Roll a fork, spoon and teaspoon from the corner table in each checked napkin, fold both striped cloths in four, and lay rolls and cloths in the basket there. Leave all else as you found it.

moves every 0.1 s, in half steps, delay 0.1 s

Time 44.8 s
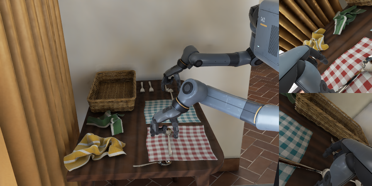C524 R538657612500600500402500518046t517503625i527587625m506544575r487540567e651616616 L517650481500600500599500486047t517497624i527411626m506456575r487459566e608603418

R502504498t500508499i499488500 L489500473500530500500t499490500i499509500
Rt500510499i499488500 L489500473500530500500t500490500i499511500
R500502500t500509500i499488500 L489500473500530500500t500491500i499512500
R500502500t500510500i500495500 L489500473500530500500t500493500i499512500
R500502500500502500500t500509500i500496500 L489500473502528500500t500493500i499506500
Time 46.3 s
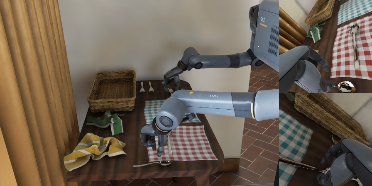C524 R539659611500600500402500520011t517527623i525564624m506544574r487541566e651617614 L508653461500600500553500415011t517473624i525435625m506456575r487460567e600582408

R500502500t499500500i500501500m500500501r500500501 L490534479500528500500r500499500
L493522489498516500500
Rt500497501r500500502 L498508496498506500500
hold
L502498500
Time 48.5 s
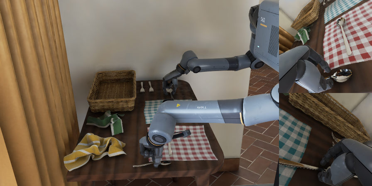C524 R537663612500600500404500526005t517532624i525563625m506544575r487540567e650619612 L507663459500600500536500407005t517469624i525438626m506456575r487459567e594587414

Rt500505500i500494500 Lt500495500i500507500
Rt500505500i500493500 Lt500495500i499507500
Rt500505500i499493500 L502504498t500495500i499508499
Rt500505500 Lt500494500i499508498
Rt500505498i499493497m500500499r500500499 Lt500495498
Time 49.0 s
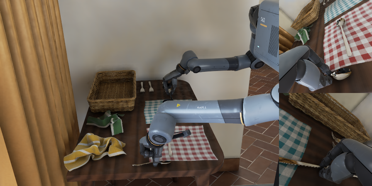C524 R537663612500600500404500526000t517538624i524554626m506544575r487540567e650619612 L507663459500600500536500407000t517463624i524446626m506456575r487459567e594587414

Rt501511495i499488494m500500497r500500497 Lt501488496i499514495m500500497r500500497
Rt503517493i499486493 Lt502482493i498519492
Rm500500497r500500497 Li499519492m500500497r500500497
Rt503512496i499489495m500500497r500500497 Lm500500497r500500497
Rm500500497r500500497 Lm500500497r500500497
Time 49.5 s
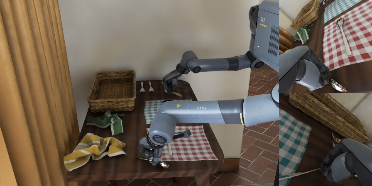C524 R537663612500600500404500526000t514546621i523545622m506544571r487541563e650619612 L507663459500600500536500407000t514458623i524452624m506456572r487459564e594587414

Rm500500497r500500497 Lm500500497r500500497
Rm500500497r500500497
Rm500500497 Lt506485495m500500497r500500497
Rm500500497r500501498
Rt506509497m500500497r500501498 Lt507485495m500500497r500499498
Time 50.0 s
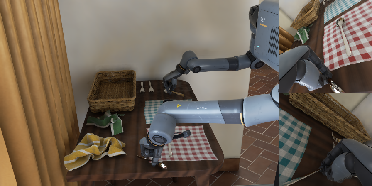C524 R537663612500600500404500526000t513546621i523544622m506544566r487541559e650619612 L507663459500600500536500407000t513458623i523453624m506456567r487459559e594587414

hold
Rm500501498r500501499 Lm500499498r500499499
hold
Rr500501499
R500498500 L500496500
R500492500 L500490502
R500488500 L498486502
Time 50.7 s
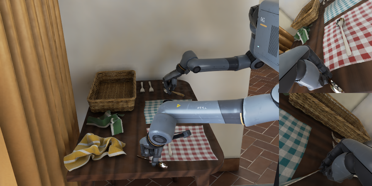C524 R537663612500600500404500526000t513546621i523544622m506545563r486543556e650619612 L507663459500600500536500407000t513458623i523453624m506455564r487458557e594587414

R500488500 L500486504
R500488500500504500500 L503488506500498500500
R500488498500506500500 L503490508500494500500
R498488496500506500500t507509496 L503490510500492500500
R497490494500508500500 L503490512502494500500
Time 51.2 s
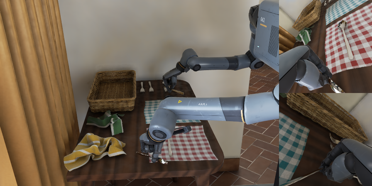C524 R537660612500600500404500529000t513546621i523544622m506545563r486543556e649619612 L507660461500600500538500407000t513458623i523453624m506455564r487458557e594585413

R497492490500508500500 L504492514502494500500
R495492489500508500500 L504494516500494500500
R497494490 L504496514500496500500t508485495m500500499r500499499
Rt507509497
hold
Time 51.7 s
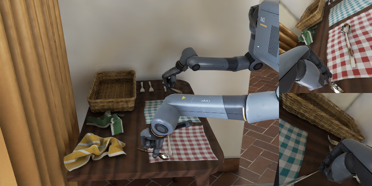C524 R536658610500600500406500535000t513546621i523544622m506545563r486543556e647621610 L508658464500600500543500410000t513458623i523453624m506455564r487458557e596585412

hold
R493494489500506500500 L504496504500488500500
R487488477500512500500 L507490507500476500500
R487486471500514500500 L507488509500472500500
R487488471500514500500 L507488509500472500500
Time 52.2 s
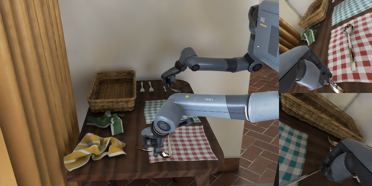C524 R534657607500600500408500539000t513546621i523544622m506545563r486543556e645622608 L509657465500600500551500414000t513459623i523453624m506455563r486457556e598584410

R487490471500514500500 L507490511500474500500
R487492471500514500500 L507490511500474500500
R489494471500514500500 L507488511500472500500
R489494471502512500500 L507490509500472500500t508484494i499513494
R490496469500512500500 L507490509502474502500
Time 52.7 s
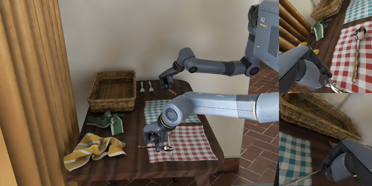C524 R531654599500600500414500551000t513546621i523544622m506545563r486543556e639625601 L511654468500600500572499430000t513459623i523453624m506455563r486457556e602584407

R490498467500512500500 L507492511502474502500e514510498
R490500465500510500500 L507494511500472500500
R490500463500508500500t508510496 L509496511500472500500
R489502461500508500500 L509496509500474500500
R489502459500508500500 L509496509500474500500
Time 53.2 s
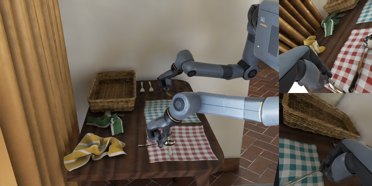C524 R528654590500600500420500559000t514546621i523544622m506545563r486543556e633627595 L513652470500600500587500451000t513458623i523453624m506455563r486457556e606588407

R489504461500508500500 L509500509500472498500
R489502459500508500500e476502485 L507500511500472500500
R489504461500508500500e474498499 L507500511500474500500
R490504465500508500500e472496505 L509500509500474500500
R492504469500508500500e477498497 L509500509500474500500
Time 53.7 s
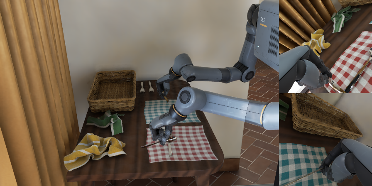C524 R525655579500600500425500566000t514546621i523544622m506545563r486543556e627628590 L515651473500600500597500476000t513458623i523453624m506455563r486457556e609595410

R493504473500508500500e480500488 L509500511500474500500
R493504477498508500500e483498490 L509500509500472500500
R496504482498506500500e486498498 L509500509500472500500t509484494
R497506488500504500500e489496505 L509500509500474500500
R497508494e489496509 L511500511500474498500
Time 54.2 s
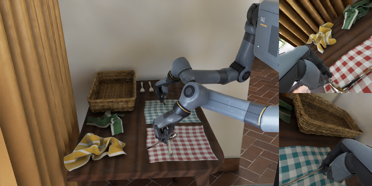C524 R523656572500600500430500571000t514546621i523544622m506545563r486543556e621627589 L518651475500600501600500504000t514458623i523453624m506455563r486457556e610603416

R499510494e495498505 L511500511498474498500
R500510496e498500500 L509500509498474500500
R500512496 L509500509500472500500
R500514496 L511500509500472500500
R500516498 L511500509500474500500
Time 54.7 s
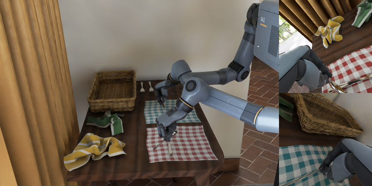C524 R522659570500600500430500572000t514547621i523544622m506545563r486543556e620627590 L520651477500600500596500528000t514458623i523453624m506455563r486457556e609607421

R500514500 L509500507500476500500
R500508500 L507500505500484500500e493504511
hold
hold
hold
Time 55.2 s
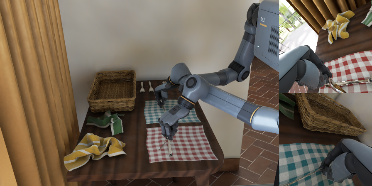C524 R522662570500600500430500572000t514547621i523544622m506545563r486543556e621627589 L522651479500600500590500544000t514458623i523453624m506455563r486457556e608610425

R500502500t504505498i499496498
R500504500t500501500i500499500
Rt500499500i500501500
Rt501498500i500502500
Rt502498500i500503500
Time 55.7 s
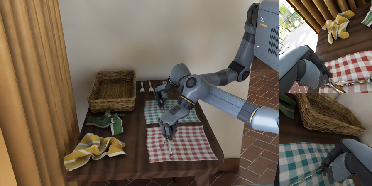C524 R522662570500600500430500572000t511545621i523545623m506545563r486543556e621627589 L522651479500600500590500544000t514458623i523453624m506455563r486457556e608610425

Rt502497500i500504500
Rt503489502i501515502m500499504r500499504
Rt502485503i502519503m500498507r500499505
Rt503486503m500499508r500499505
Rt503492501m500500506r500499505
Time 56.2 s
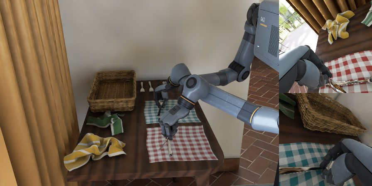C524 R522662570500600500430500572000t513536622i525558624m506544567r487542559e621627589 L522651479500600500590500544000t514458623i523453624m506455563r486457556e608610425

Rm500500505r500499505
Rt502498500i500501500m500500503r500499504 Lt510483494
R500498500
R500484500r500500501
R502468500
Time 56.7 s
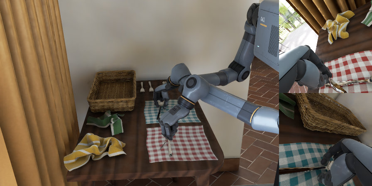C524 R522662570500600500430500572010t517528623i525565624m506544574r487540566e621627589 L522651479500600500590500544000t514459623i523453624m506455563r486457556e608610425

R502466504500498500500
R501470510500496500500
R500474520500494500500
R503478530500492500500
R505482540500492500500
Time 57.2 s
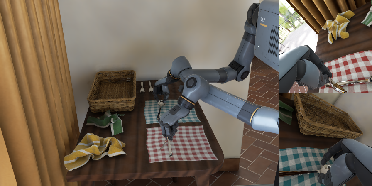C524 R522653573500600500428500569010t517528623i525565624m506544574r487540566e621626592 L522651479500600500590500544000t514459623i523453624m506455563r486457556e608610425

R505486544500492500500
R503490526
R501496510
R500500500
hold
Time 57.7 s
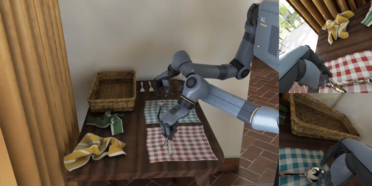C524 R523651580500600500425500566010t517528623i525565624m506544574r487540566e623626596 L522651479500600500590500544000t514459623i523453624m506455563r486457556e608610425

hold
hold
R504498536500496500500e511494527 L501500508500490500500
R508496570500492500500e525490545 L500500514500480500500
R510496585500492500500e531488545 L501500522498476500500
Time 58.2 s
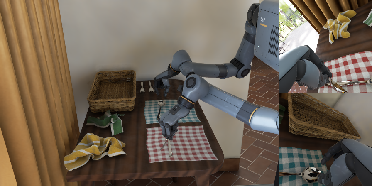C524 R524651587500600500423500563010t517528623i525565624m506544574r487540566e626625600 L522651480500600501586500550000t514459623i523453624m506455563r486457556e607612428

R512498585500494500500e531488541 L503502524498476500500
R511498581500494500500 L503502524500476500500
R511496575500492500500 L501502524500476500500
R511498575500492500500 L501504526500476500500
R511500577500492500500 L502506532500478500500
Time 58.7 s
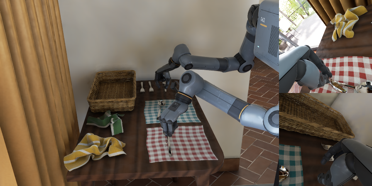C524 R527650607500600500419500558010t517528623i525565624m506544574r487540566e633622609 L522652486500600500574500567000t514459623i523453624m506455563r486457556e604615437

R511500577500492500500 L503506540500478500500
R511498573500492500500 L503508544500476500500
R511500573500494500500e522478532 L503512542500476500500
R510502571500494500500 L500512534500478500500
R512512571502494500500 L501512522500486500500
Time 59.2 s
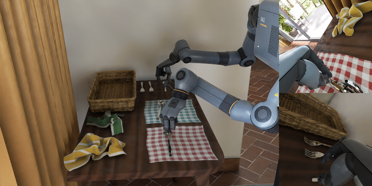C524 R530650628500600500415501552010t517528623i525565624m506544574r487540566e639617617 L523655497500600500557500582000t514459623i523453624m506455563r486457556e600618451

R512524569502496502500 L501514510500494500500
R512538565500496502500 L500516502
R509542561500496500500 L500516500t509483493i499512494
R507528539 L500510500
hold
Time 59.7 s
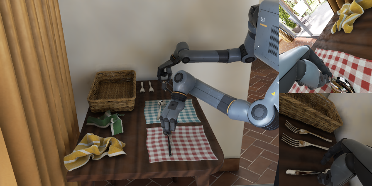C524 R533658646500600500413501549010t517528623i525565624m506544574r487540566e643613622 L523659499500600500553500585000t515458623i524452624m506455563r486457556e599618456

hold
hold
hold
R498506500 Lt506489496i499510496
R498512502 Lt502496499i500504499
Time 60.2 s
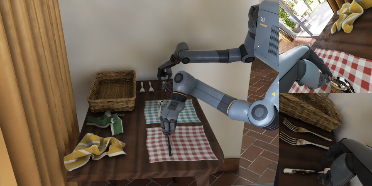C524 R533659646500600500413500549010t517528623i525565624m506544574r487540566e643613622 L523659499500600500553500585000t515457623i524451624m506455563r486457556e599618456

R498514502 Lt500501500i500500499
R498514502 Lt500501500i500499500
R498512504 Lt501501500i500498500
R498512504 L500502500t501502500i500498500
R498508502 Lt501506500i501493500m500500502r500501502
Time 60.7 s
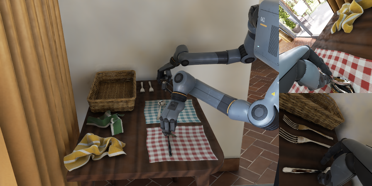C524 R532663647500600500413500549010t517528623i525565624m506544574r487540566e642614621 L523659499500600500553500585000t515460623i524449625m506455563r486457556e599618456

Lt502514500i502484500m500501506r500501505
Lt502514500i501488500m500502507r500503506
Lm500501507r500502506
Lt500502500m500500505r500501505
Lt500498501m500499504
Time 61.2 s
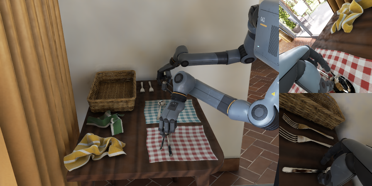C524 R532663647500600500413500549010t517528623i525565624m506544574r487540566e642614621 L523659499500600500553500585012t517475623i525435624m506457572r487460564e599618456

Lr500500502
hold
Lt500499500
Rt500502500i500499500 L500494500
Rt500504500i500497500 L500470498500504500500e493494489
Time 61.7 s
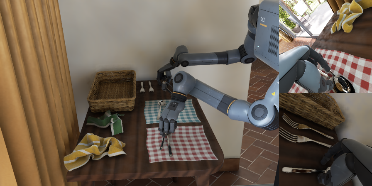C524 R532663647500600500413500549010t517528623i525565624m506544574r487540566e642614621 L523659499500600500553500585010t517472624i525435624m506456575r487460566e599618456

Ri500497500 L502448496500510500500e490490479
Rt500504500i500497500 L502452486500520500500
Rt500503500i500496500 L501464474500528500500
Rt500503500 L501476460500530500500
Rt500503500i500496500 L504482447500530500500
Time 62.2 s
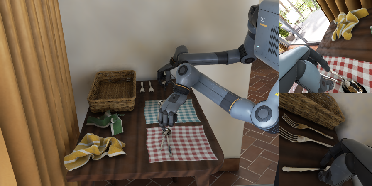C524 R532663647500600500413500549002t517533623i525560625m506544574r487540566e642614621 L523648495500600500567500574010t517472624i525435624m506456575r487460566e599616449

Rt500503500i500496500 L505486439500530498500
Rt500503500i500496500 L505488435500530498500
Rt500504500i500496500 L504488431500532500500
Ri500496500 L506490431500530500500e541468421
Rt500499500i500497500 L508492433500530500500
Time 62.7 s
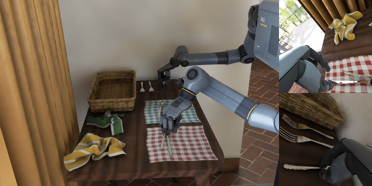C524 R532663647500600500413500549000t517537624i524555625m506544574r487540566e642614621 L525644478500600500586500551010t517472624i525435624m506456575r487460566e608612429

Rt501505498i500495497 L508492435500530500500
Rt501511496i499489495m500500497r500500497 L510492432502530500500
Rt502516494i499487493 L512492430502530500500
Rt502513495i499489495m500500497r500500497 L514494426500530500500
Rm500500497r500500497 L513494424500530500500
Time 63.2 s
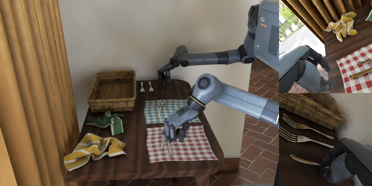C524 R532663647500600500413500549000t516542622i524549622m506544572r487540564e642614621 L527642459500600500597500524010t517472624i525435624m506456575r487460566e621601410

Rt501494502i500505502m500500503r500500503 L515496422500530500500
Ri500502502 L515496424500528500500e547424454
L511498452500518500500
Rt501499501
Rt501507498i500495498m500500499r500500499 L500500500
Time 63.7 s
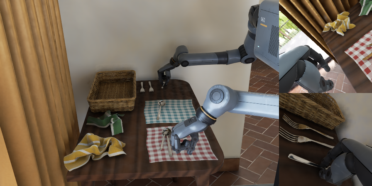C524 R532663647500600500413500549000t517537623i524552625m506544574r487540566e642614621 L531641442500600500600500501010t517472624i525435624m506456575r487460566e633584398

Rt501514496i499489495m500500497r500500497
Rt502516495i499487494
R502492500m500500497r500500497
R500486500t503511496m500500497r500500497
R500486498500498500500i499489495m500500497
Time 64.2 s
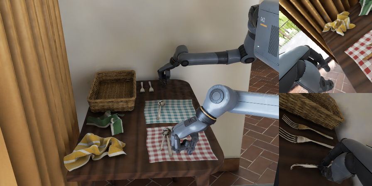C524 R532662647500600500413500549000t515544622i524548623m506544570r487540562e642614621 L531641442500600500600500501010t517472624i525435624m506456575r487460566e633584398

R500488498m500500497r500500497
R500488496500498500500m500500497
R499488490500496500500t504511496m500500497r500501497
R498490486500496500500m500500497
R498492486500496500500m500501498r500501498
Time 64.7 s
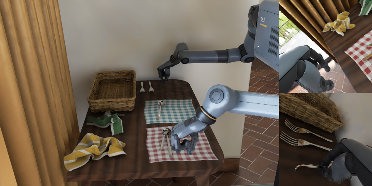C524 R532659646500600500411500546000t514544622i524548623m506544566r487541558e642613622 L531641443500600500600500501010t517472624i525435624m506456575r487460566e633584398

R498492484500496500500m500501498r500501499
R498492484500496500500r500501499
R499496490
R500498496
hold
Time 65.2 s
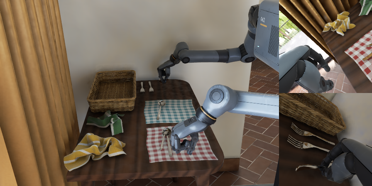C524 R531657642500600500410500544000t514544622i524548623m506545563r486542556e642613622 L531641443500600500600500501010t517472624i525435624m506456575r487460566e633584398

R500500500
R500498496
R496490468502502500500
R493480440506504499500
R491478426508504501500 L500500498
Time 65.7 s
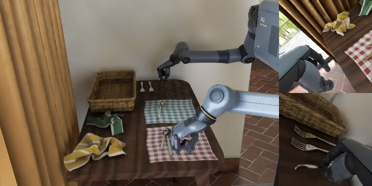C524 R531656638500600501411500545000t514544622i524548623m506545563r486542556e642614621 L531641443500600500600500501010t517472624i525435624m506456575r487460566e633584398

R491480425506504501500e488514483
R491484425506504499500
R491488426506504499500
R489494425506504501500
R489498421506502501500
